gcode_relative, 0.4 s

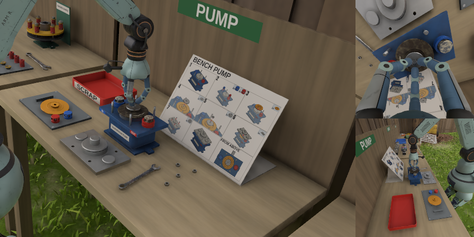R 448 -82 153, 0 0 -100, 84 55 0, 15, tips 0 -15 147, 13 7 147, -13 8 147. Base. Camera -324 -1022 758, 64 60 -48, 73 -68 12

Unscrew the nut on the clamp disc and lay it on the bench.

G91 G1 X0.1 Y-0.3 Z0.1 A0.1 B-0.3 C-47.8 S14.7
